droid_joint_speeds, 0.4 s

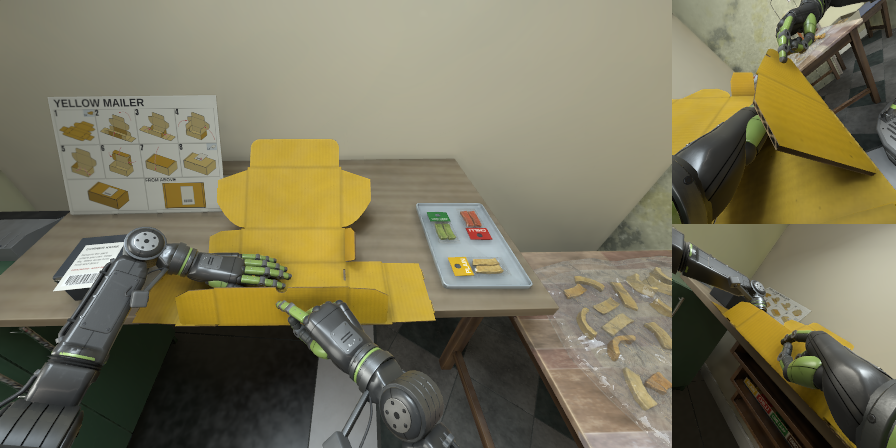R joints -17 -4 -23 131 24 -42 -31, 375 40 870, 53 45 -72, 56 45 69, 0, tips 33 78 94, 32 106 122, 5 40 64, -9 37 59, -22 38 54. L joints 34 30 -19 78 90 -89 -73, 482 174 818, 1 -31 -95, 0 95 -31, 30, tips 56 -103 75, 25 -143 97, 0 -154 101, -19 -144 98, -40 -123 85. Torso joints 377. Base. Head -3 41. Camera 103 -3 1355, 75 -4 -65, -5 -100 0

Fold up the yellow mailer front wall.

[-0.08, 0.27, -0.19, 0.06, -0.16, 0.37, 0.28, 1.00, 0.000, 0.000, 0.000, -0.004, 0.011, -0.003, 0.000, 0.000, 0.000, 0.000, 0.000, 0.000, 0.000, 0.000, 0.000, 0.00, 0.00, 0.00, 0.00, 0.00, 0.00, 0.00, 0.85, 0.000, -0.001, -0.003, 0.004, 0.003, 0.001, 0.009, 0.003, 0.003, 0.003, -0.002, 0.000, 0.000, 0.000, 0.000, -0.001, 0.000, 0.000, 0.000, 0.00, 0.00]
